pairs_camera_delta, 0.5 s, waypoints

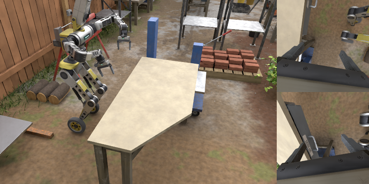R -278 -164 2014, 35 83 43, -90 16 42, 110. L -143 -437 2238, 0 93 37, -96 -10 26, 110. Base. Camera 1803, 1 -83 -56

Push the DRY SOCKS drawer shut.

done
